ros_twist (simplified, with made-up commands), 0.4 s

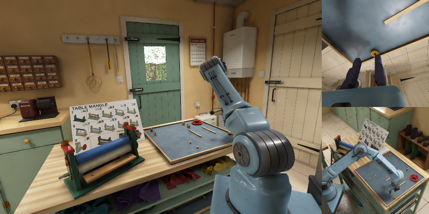R 159 -568 943, 0 1 -100, 53 -85 -1, 33. Base. Camera 144 460 1291, 41 -89 -21, -91 -41 -6

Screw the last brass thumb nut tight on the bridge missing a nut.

twist: {linear: {x: -0.042, y: -0.048, z: -0.026}, angular: {x: 0.01, y: 0.00, z: 0.01}}
gripper: {position: 0.033}
cmd_vel: {linear: {x: 0.000, y: 0.000}, angular: {z: 0.000}}
